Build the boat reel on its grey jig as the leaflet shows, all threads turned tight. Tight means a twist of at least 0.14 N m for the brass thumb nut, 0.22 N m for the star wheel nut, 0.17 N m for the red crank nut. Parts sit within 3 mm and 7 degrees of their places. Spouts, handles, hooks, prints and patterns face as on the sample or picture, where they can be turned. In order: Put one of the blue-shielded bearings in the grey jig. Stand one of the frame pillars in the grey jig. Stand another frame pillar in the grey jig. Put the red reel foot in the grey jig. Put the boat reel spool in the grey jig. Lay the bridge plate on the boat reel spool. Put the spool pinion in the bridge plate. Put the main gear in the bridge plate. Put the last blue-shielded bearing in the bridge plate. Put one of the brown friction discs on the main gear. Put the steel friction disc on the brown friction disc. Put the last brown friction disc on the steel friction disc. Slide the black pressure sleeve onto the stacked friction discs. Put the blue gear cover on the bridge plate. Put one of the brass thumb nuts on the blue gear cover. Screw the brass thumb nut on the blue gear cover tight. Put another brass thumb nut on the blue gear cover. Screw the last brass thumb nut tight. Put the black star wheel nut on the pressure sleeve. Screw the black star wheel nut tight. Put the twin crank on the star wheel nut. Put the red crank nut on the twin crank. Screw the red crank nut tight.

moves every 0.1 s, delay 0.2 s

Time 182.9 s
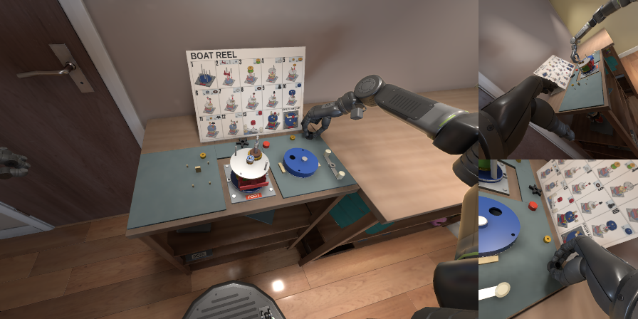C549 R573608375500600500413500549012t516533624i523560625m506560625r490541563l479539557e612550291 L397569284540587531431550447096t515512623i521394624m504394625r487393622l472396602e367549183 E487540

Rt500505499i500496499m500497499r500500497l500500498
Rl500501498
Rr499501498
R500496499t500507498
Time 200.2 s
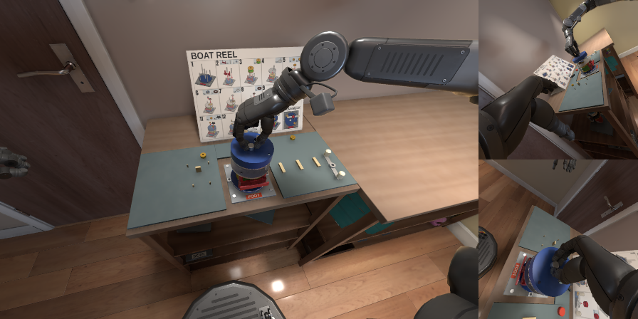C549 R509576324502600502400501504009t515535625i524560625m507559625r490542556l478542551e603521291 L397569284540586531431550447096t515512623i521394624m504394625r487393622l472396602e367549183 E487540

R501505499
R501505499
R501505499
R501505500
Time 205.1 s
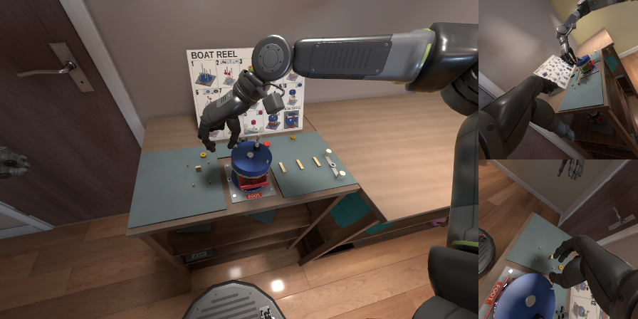C549 R486580329501600501401501488029t515524625i524569625m506569626r490540563l479539558e579523306 L397569283540586531432550447096t515512623i521394624m504394625r487393622l472396602e368549183 E487540

R474535533500490501500r500500502
R482538525500491500500
R488538517500493500500
R495530509500495501500e483523505
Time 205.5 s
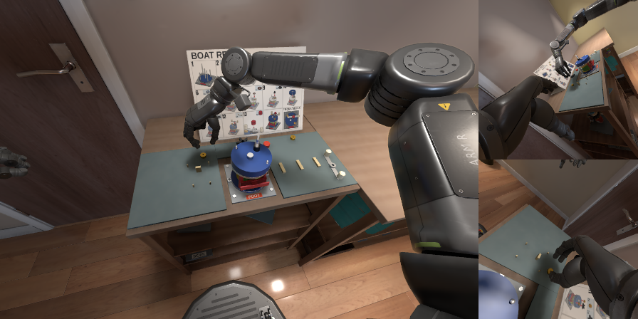C549 R475593342500600500403500474028t515525625i524569625m506569626r490540566l478539559e562536313 L397569283540587531431550447096t515512623i521394624m504394625r487393622l472396602e368549183 E487540

R499521503500497501500e491513502
R501510501
R501505499
R501500500501500500500
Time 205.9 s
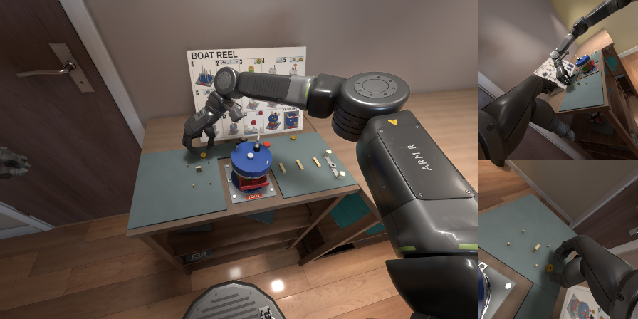C549 R472604346500600499405500468028t515525625i524569625m506569626r490540566l478539559e557543315 L398569283540586531431550447096t515512623i521394624m504394625r487393622l472396602e368549183 E487540

hold
hold
R501499499
hold
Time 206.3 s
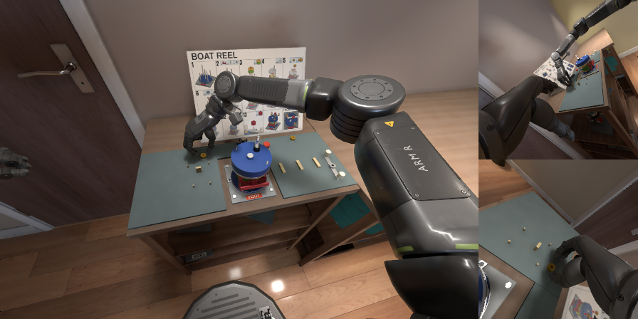C549 R472605346500600500405500468028t515525625i524569625m506569626r490540566l478539559e557544315 L397569284540586531431550447096t515512623i521394624m504394625r487393622l472396602e368549183 E487540

hold
R501504499
R501509499
R501512499
R501509500
R501505500
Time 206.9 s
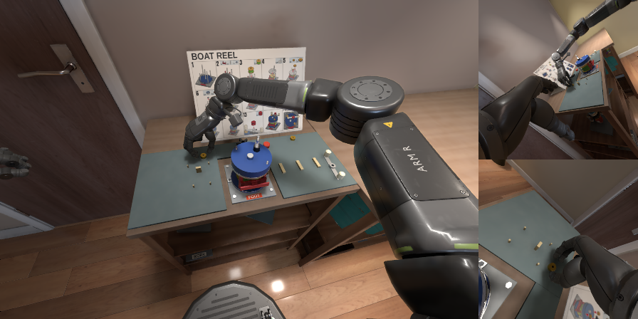C549 R472608346500600500405500468028t515525625i524569625m506569626r490540566l478539559e557545315 L397569284540586531431550447096t515512623i521394624m504394625r487393622l472396602e368549183 E487540

hold
hold
Rt500504500i500497500m500496500
Rt500507500i500495500m500494500
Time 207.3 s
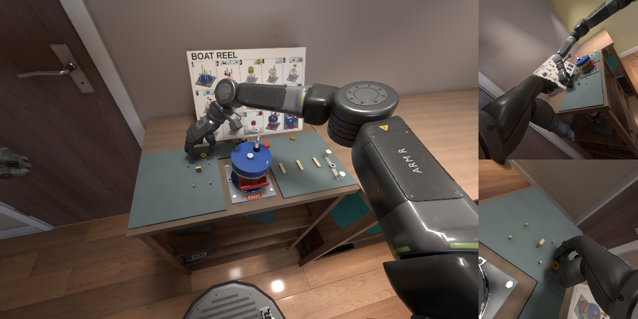C549 R472610346500600500405500468028t515525625i524569625m506569626r490540566l478539559e557546315 L397569284540586531431550447096t515512623i521394624m504394625r487393622l472396602e368549183 E487540

Ri500495500m501494499
Rt500506499i500495500m501494499
Rt500506500i500495500m500495500
Rt500503500i500495500m500495500
